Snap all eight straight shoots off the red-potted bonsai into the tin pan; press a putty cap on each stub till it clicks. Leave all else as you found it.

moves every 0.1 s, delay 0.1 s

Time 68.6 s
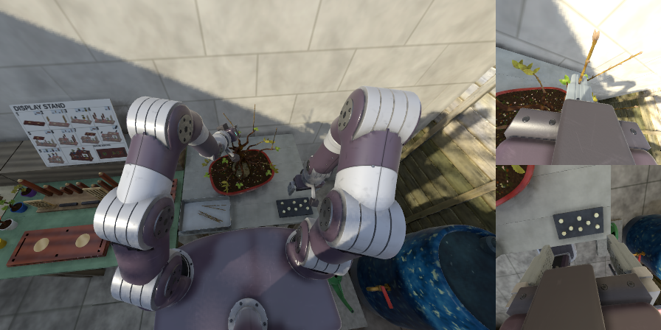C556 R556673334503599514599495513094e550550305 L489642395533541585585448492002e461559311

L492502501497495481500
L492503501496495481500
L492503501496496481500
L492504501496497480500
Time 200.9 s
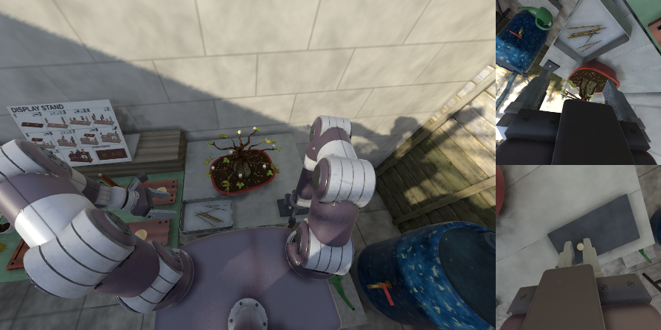C556 R554711335504596529599501483019e554589333 L426668316561577518449522583094e412562287

R500500500
hold
hold
R500509499
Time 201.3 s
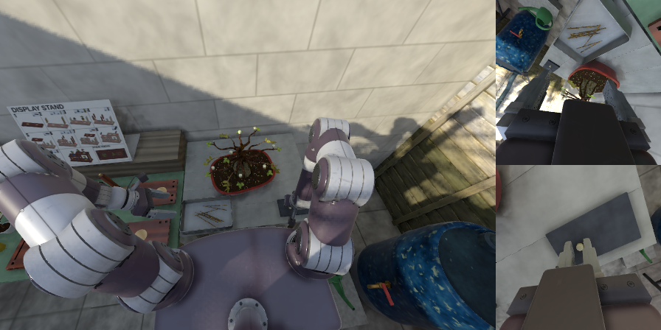C556 R554712335505596529599500483019e554590333 L426668317561577518449522583094e412562287

R500517499
R500517499
R501510499
R500504499
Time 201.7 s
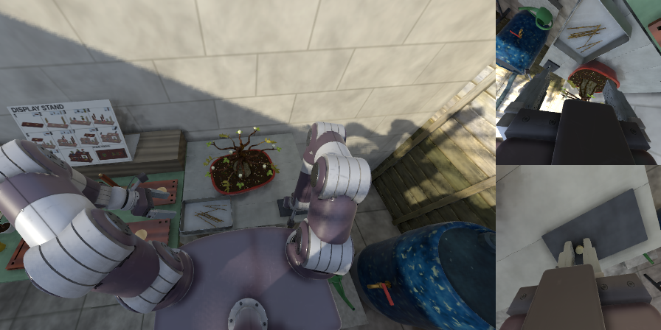C556 R554718335505596529599500483019e554596334 L426668317561577518449522583094e412562287

R500501499
hold
R501499499500500500481
hold
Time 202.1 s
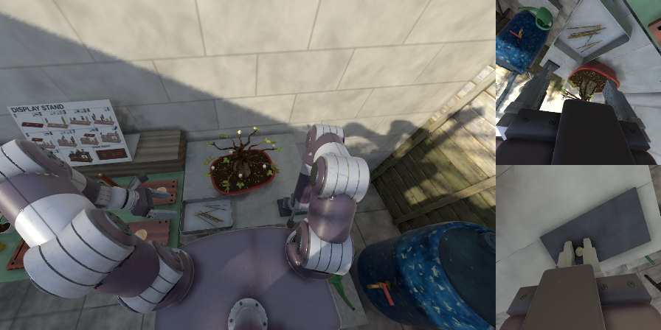C556 R554719335505596529599500483019e554597335 L426668316561577518449522583094e412562287

hold
R500500499
R500498499
R500490499
